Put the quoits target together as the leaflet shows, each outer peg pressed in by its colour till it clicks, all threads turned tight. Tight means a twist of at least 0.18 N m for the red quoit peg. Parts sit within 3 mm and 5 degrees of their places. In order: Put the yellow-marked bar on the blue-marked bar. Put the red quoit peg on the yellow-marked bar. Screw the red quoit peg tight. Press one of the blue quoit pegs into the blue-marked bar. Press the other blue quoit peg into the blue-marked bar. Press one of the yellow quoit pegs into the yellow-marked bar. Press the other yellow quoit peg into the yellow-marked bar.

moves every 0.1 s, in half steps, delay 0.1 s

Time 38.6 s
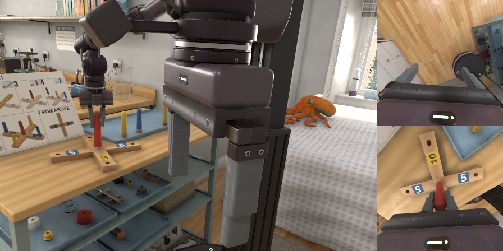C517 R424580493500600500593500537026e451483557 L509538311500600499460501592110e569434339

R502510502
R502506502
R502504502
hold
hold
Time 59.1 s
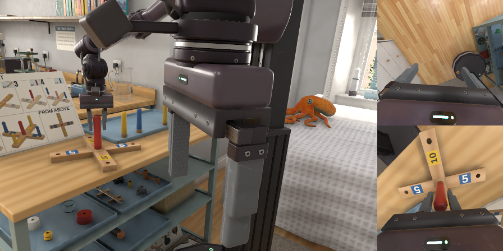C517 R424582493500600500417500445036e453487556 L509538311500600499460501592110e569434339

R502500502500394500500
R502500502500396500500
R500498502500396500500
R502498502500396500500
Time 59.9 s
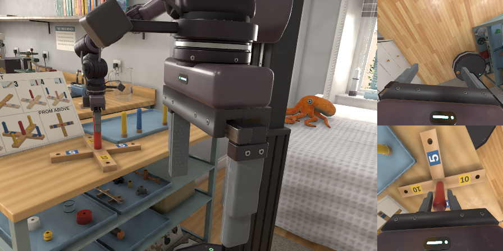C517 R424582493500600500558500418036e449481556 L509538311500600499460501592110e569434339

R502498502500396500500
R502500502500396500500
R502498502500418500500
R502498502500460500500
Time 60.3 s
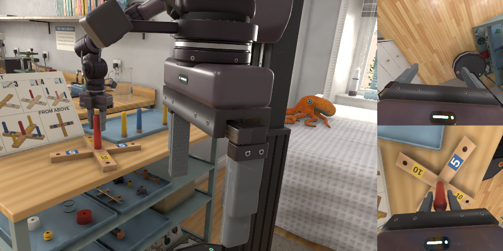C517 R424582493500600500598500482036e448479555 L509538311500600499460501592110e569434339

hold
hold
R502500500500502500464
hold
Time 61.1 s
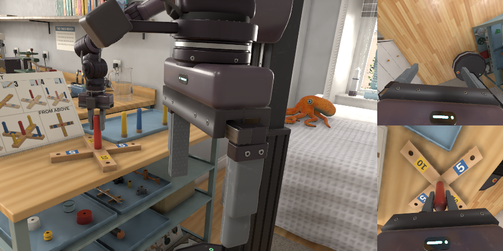C517 R424582493500600500600500491026e448480555 L509538311500600499460501592110e569434339

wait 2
R502500502500524500500
R502500502500566500500
R502502502500594500500
R502502502500604500500
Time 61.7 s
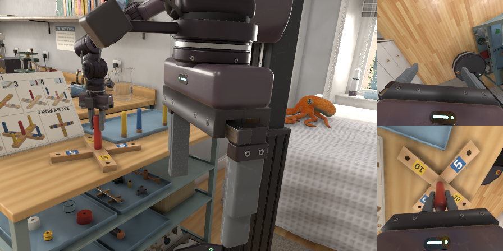C517 R424582493500600500591500460026e449481555 L509538311500600499460501592110e569434339

R502502502500606500500
R502502502500606502500
R502502502500604502500e504508498
R502502502500604500500
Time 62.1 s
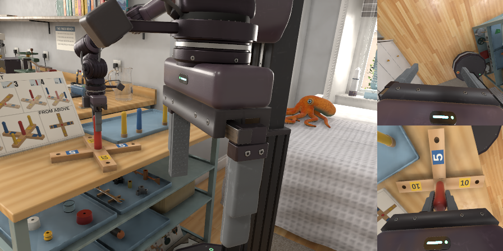C517 R424582493500600500535500406026e450483556 L509538311500600499460501592110e569434339

R502502502500604500500
R502502502500604500500
R502502502500606500500
R502502502500606500500
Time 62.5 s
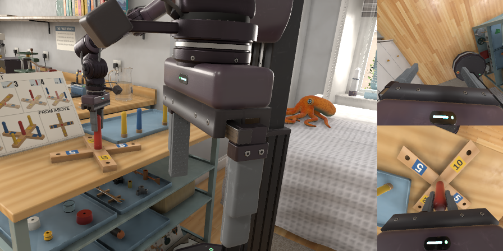C517 R424582493500600500458500409026e452485556 L509538311500600499460501592110e569434339

R502502502500604500500
R502502502500604500500
R502502502500606500500
R502502502500606500500e502510496
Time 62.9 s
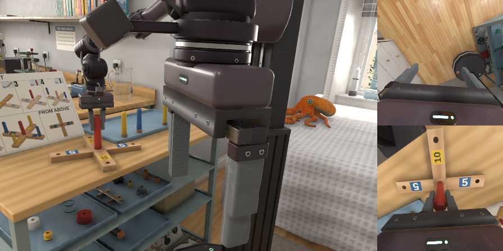C517 R424582493500600500406500467026e454488556 L509538311500600499460501592110e569434339

R502502502500604500500
R500502502500604500500
R500502502500604500500
R500502502500606500500
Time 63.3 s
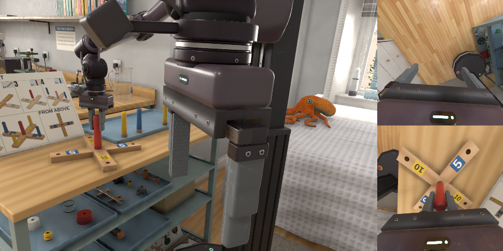C517 R424582493500600500410500544026e455490556 L509538311500600499460501592110e569434339

R500502502500606500500
R500502502500604500500
R500502502500606500500
R500502502500606502500
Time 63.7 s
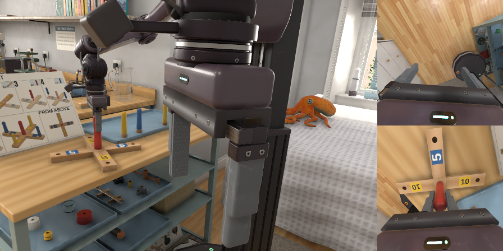C517 R424582493500600500469500595026e458493556 L509538311500600499460501592110e569434339

R500502502500604502500
R500502502500604500500
R500502502500582500500e503508494
R500502502500540500500
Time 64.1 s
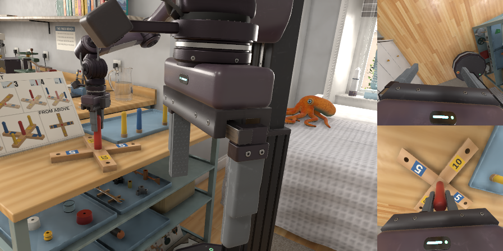C517 R424582493500600500544500590026e460496556 L509538311500600499460501592110e569434339

hold
hold
R500502502500498500510
hold
hold
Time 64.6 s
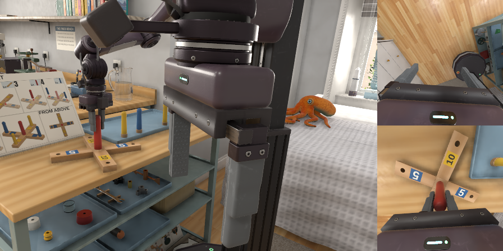C517 R424582493500600500553500585026e460496556 L509538311500600499460501592110e569434339

hold
hold
hold
R502502502500498500500
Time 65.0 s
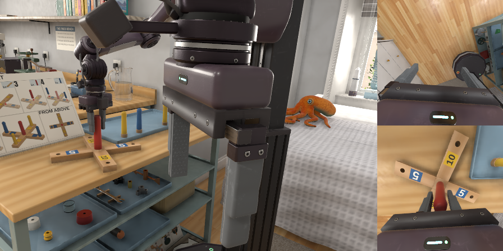C517 R424582493500600501553500585036e460496555 L509538311500600500460501592110e569434339

R502516502500484500500
R502530502500466500500
R502524502500436500500
R502508502498410500500
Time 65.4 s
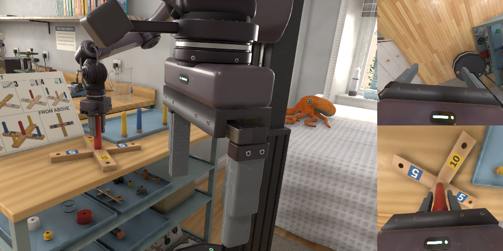C517 R424587493500600501528499596036e459497555 L509538311500600499460501592110e569434339

R500500502498400500500
R502500502500400500500
R502500502500398502500
R502500502500398500500
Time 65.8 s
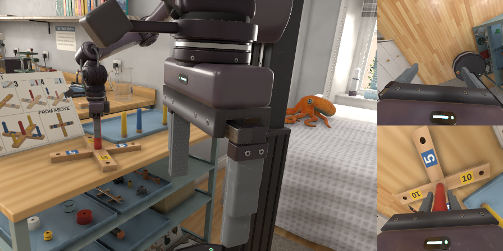C517 R424587493500600500453500589036e457494555 L509538311500600499460501592110e569434339

R502500502500398500500
R500500502500398500500
R502500502500398500500
R500500502500400500500e484484496
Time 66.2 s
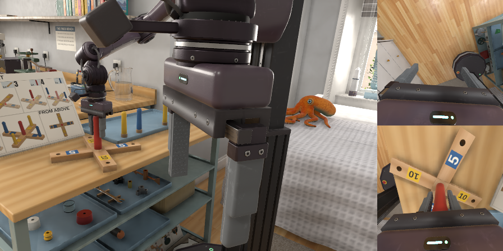C517 R424588493500600500405500531036e455491555 L509538311500600499460501592110e569434339

R502500502500398500500
R502500502500398500500
R502500500500398500500
R500500502500398500500
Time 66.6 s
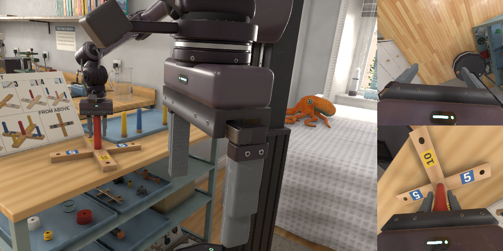C517 R424588493500600501411500455036e453488555 L509538311500600499460501592110e569434339

R502500502500398500500
R502500502500398500500
R500500502498398500500
R502500502498398500500
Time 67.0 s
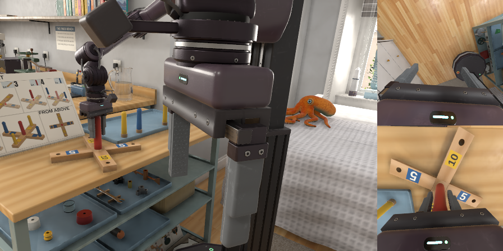C517 R424588493500600500468500405036e451486554 L509538311500600499460501592110e569434339

R502500502500398500500
R502500502500398500500
R500500502500400500500e485484492
R500500502500400500500
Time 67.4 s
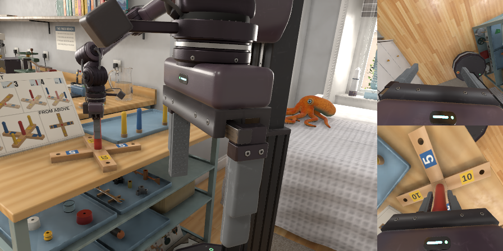C517 R424588493500600500543500410036e449483554 L509538311500600499460501592110e569434339

R502500502500398500500
R502502502498398500500
R502500502498398500500
R502500502500406500500
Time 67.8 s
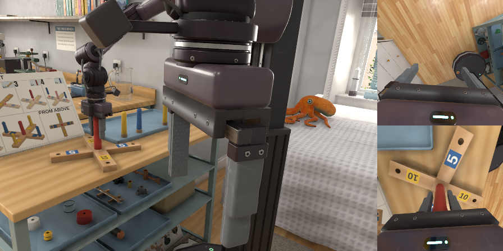C517 R424589493500600500594500465036e447480553 L509538311500600499460501592110e569434339

R500500502500440500500
hold
hold
R502498502500500502484
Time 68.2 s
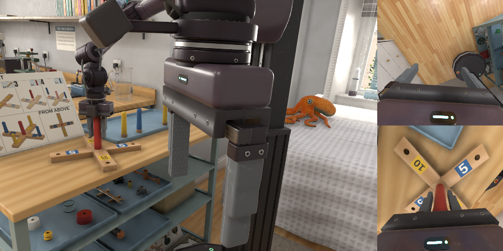C517 R424589493500600500600500491036e446480552 L509538311500600499460501592110e569434339

hold
hold
hold
hold
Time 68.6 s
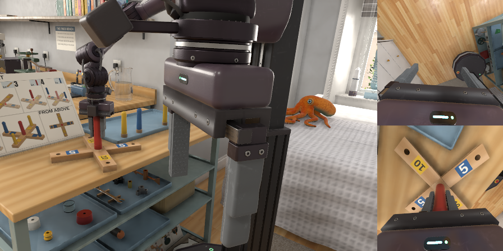C517 R424589493500600500600500492027e446480553 L509538311500600499460501592110e569434339

hold
R502500502500504500500
R502506502500516500490
R502512502500534500500
R502514502500564500500
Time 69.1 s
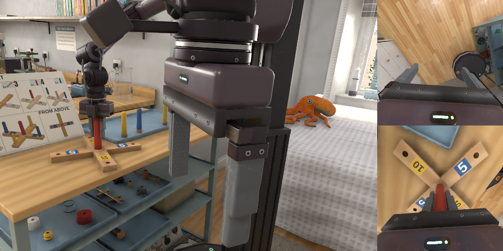C517 R424589493500600500598500479026e447480553 L509538311500600499460501592110e569434339

R502516502500592500500
R500516502500604500500
R500516502500606500500
R500518502500606500500
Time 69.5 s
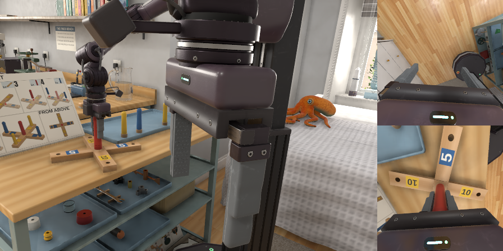C517 R424589493500600500558500419026e449483553 L509538311500600500460500592110e569434339

R500518502500606500500
R500518502500606500500e506516497
R500518502500606500500
R500518502500606500500
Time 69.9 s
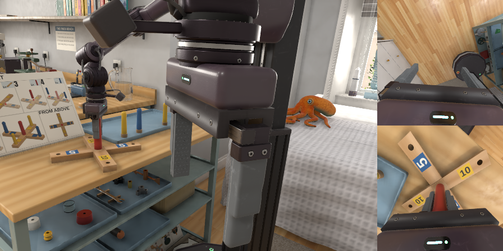C517 R424589493499600500483500401026e450486554 L509538311500600499460501592110e568434339

R500518502500606500500
R500518502500608500500
R500518502500608500500
R500518502500606500500
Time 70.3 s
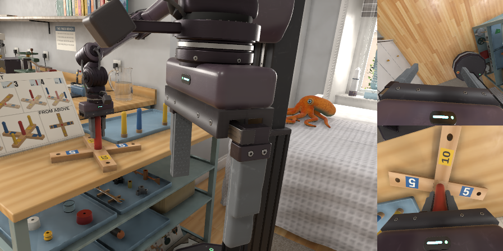C517 R424589493500600501418500443026e453489554 L509538311500600499460501592110e568434339

R500518502500606500500
R500518502500606500500
R500518502500606500500e510516497
R500518502500608500500e510516497
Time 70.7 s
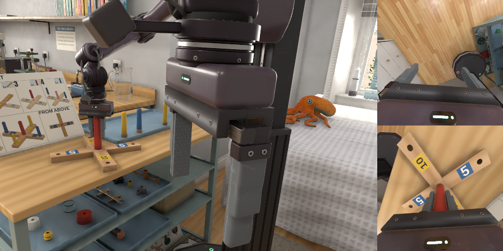C517 R424589493500600501402500518026e455492554 L509538311500600499460501592110e568434339

R500518502500608500500e512520497
R502518502500606502500
R502518502500606500500
R502518502500606500500
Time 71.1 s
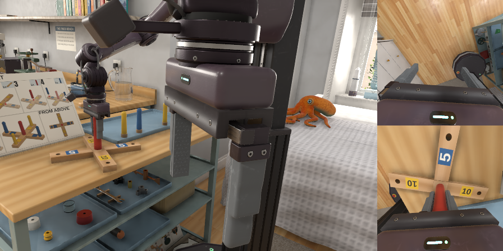C517 R424589493500600500444500583026e458495554 L509538311500600499460501592110e569434339

R502518502500604500500
R504518502500592500500
R504514502500572500500
R506512503500542500500
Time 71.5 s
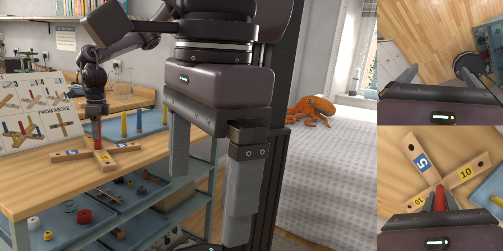C517 R424590493500600500506500600027e460498554 L509538311500600499460501592110e569434339

R506512503500518500500
hold
hold
R506506503500502500500
R506500503500500500528
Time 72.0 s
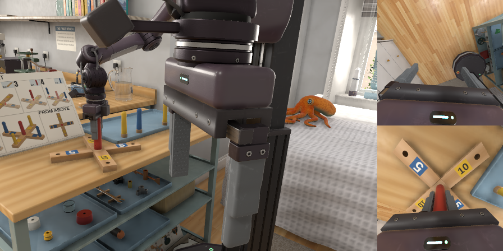C517 R424590493499600500512500599026e461499554 L509538311500600499460501592110e569434339

R506498503
hold
hold
hold
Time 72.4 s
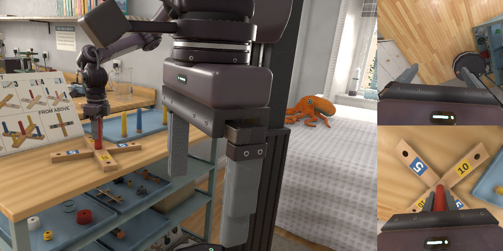C517 R424590493499600500512500599029e461499555 L509538311500600499460501592110e569434339

R500498500
hold
hold
R502496502
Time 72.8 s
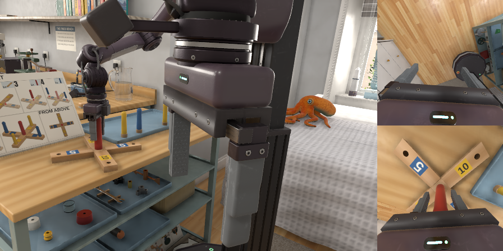C517 R424589493499600500512500599054e461499554 L509538311500600499460501592110e569434339

R502478502
R502454502e487482505
R502428502e473460511
R502410502e464442512
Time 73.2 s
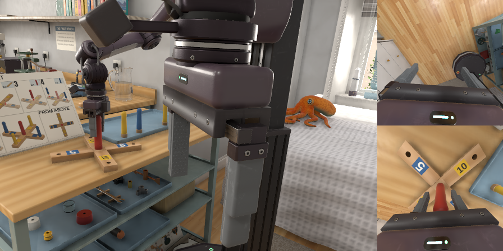C517 R424582493499600500512500599054e458494557 L509538311500600499460501592110e569434339

R500402502e462434512
R502402504500500498500e462424512
R517422526e484426528
R531446556
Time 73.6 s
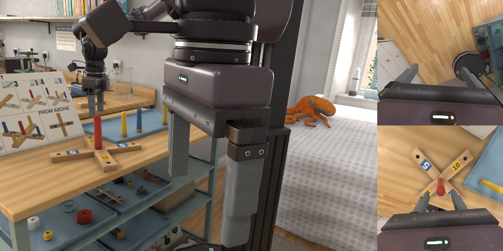C517 R424561493499600500512500599054e453478561 L509538311500600500460501592110e569434339

R545472580
R551488593
R553496597
R551500595
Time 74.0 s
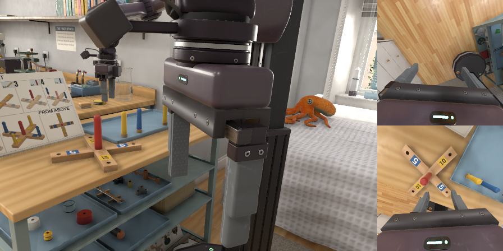C517 R434556511499600500512500599054e465462576 L509538311500600499460501592110e569434339

R551502593
R551500593500498500500
R553500595500490500500
R553502597498480500500
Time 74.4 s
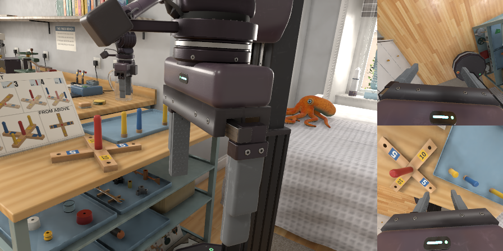C517 R445556531500600501510499599054e480441582 L509538311500600499460501592110e569434339

R553504595498476500500e557422497
R553504595500476500500
R551504595500476500500
R553504597500476500500
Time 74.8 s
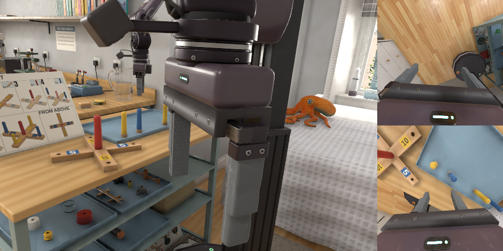C517 R457557552500600500493500600054e491425580 L509538311500600499460501592110e569434339

R553506595500476500500
R553508595500476500500
R553508595500476502500
R553508595500476502500
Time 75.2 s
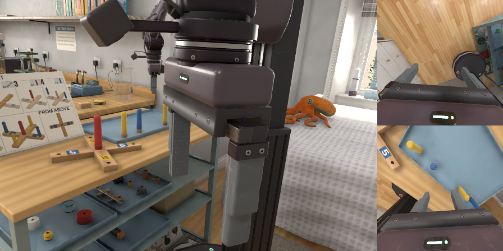C517 R468559573500600500475500597054e494418577 L509538311500600499460501592110e569434339

R551510595500480500500
R553514595500488500500
R553516595500494500500
R551518595
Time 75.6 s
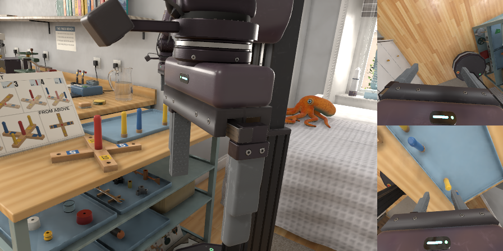C517 R479562593500600500463500593054e493419578 L509538311500600499460501592110e569434339

R550524589
R546528582
R535532563502500500500
R521534539
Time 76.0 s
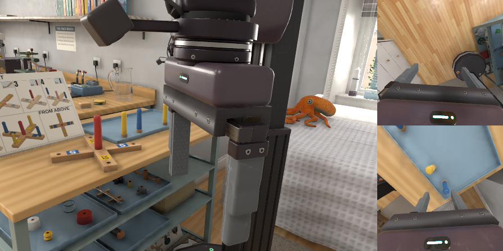C517 R490567612500600500462500593054e491429582 L509538311500600499460501592110e569434339

R512526518
R505516505
R502508500
hold
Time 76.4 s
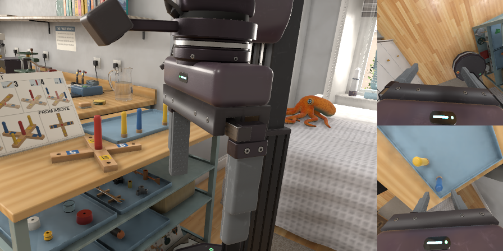C517 R491572616500600500462500593054e489433583 L509538311500600499460501592110e568434339

R502500500
hold
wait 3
R502500498
hold
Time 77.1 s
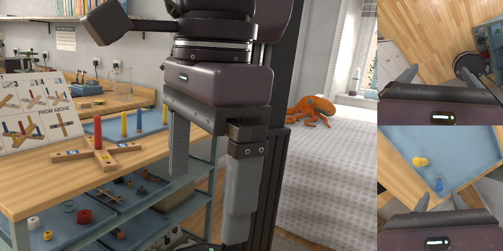C517 R491573616500600500462500593054e489433583 L509538311500600499460501592110e568434339

hold
R500518498
R498540496500500500485
R495564495e461562503
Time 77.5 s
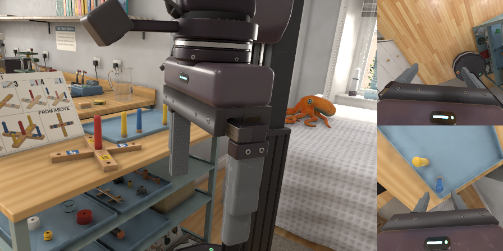C517 R491575615500600500462500593054e488437584 L509538311500600499460501592110e568434339

R496576500e440588497
R500574500e443590489
R502564498
R502546500
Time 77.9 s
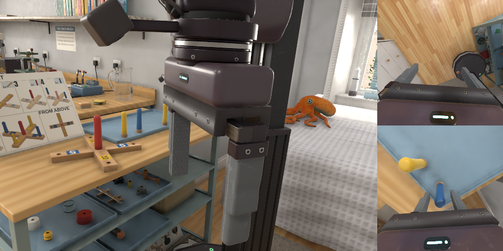C517 R490591615500600500462500593040e477456582 L509538312500600499460501592110e568434339

R504530500
R504514500
R502504500
hold
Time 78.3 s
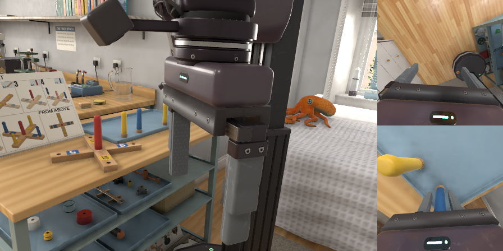C517 R490597614500600500462500593039e475461581 L509538311500600499460501592110e569434339

R502500500500500500461
hold
R502498500
hold
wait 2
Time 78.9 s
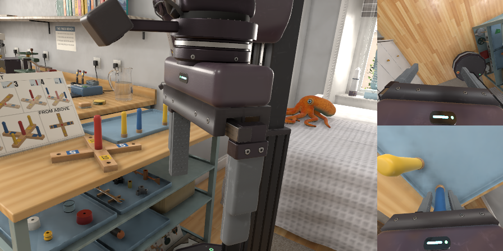C517 R490597615500600500462500593039e475461581 L509538311500600499460501592110e569434339

hold
hold
hold
hold
